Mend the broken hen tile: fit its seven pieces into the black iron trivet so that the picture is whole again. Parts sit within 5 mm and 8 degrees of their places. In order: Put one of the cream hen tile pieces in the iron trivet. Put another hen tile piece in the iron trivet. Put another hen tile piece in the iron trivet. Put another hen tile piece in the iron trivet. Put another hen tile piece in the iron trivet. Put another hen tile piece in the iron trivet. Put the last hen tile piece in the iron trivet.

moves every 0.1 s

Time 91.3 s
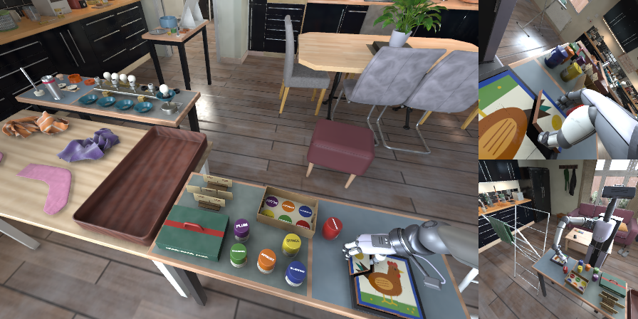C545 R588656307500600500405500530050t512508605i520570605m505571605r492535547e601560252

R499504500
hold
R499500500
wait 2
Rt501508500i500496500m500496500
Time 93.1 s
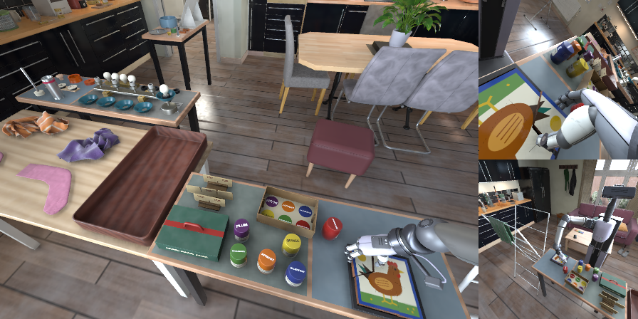C545 R591656306511599496405512530058t513504605i520574605m505575606r492534554e599556254

R505499499r500500501
R503498499
R501496499501500502500
R500491499502500505500
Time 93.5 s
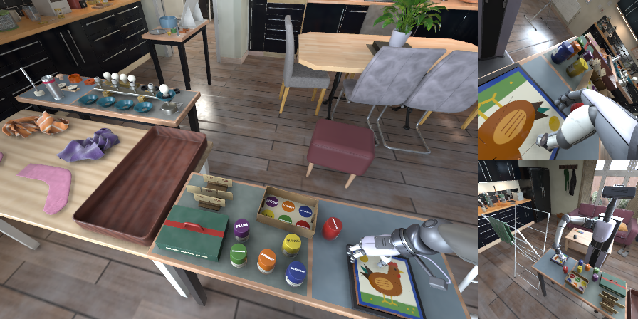C545 R592656305510599497405511530058t513504605i520574605m505575606r492534555e599556253

R500486500502500508500
R500484500502500508500
R500486500502500507500
R499491499502500505500
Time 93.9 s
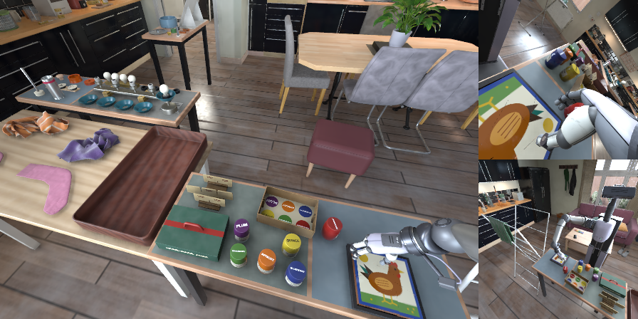C545 R592651305501600500405501530058t513504605i520574605m505575606r492534555e601557249

R499495499
hold
hold
hold
R499490500t500499500i500501500m500501500
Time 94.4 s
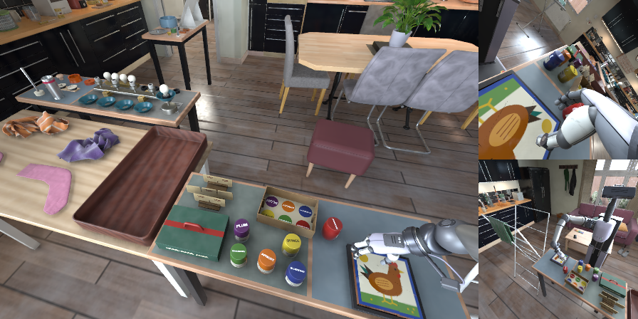C545 R592650305500600500405500531058t513504605i520575605m505575606r492534555e602557248

R499480500
R501467501
R504458501
R512454504
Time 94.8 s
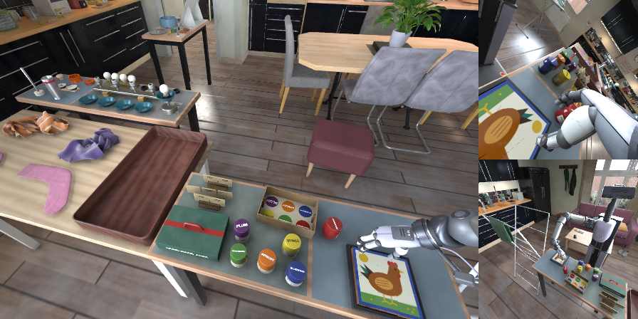C545 R593639306500600501405500530059t513504605i520575605m505576605r492534555e601552246

R521457506
R529471508
R533485509
R528497508
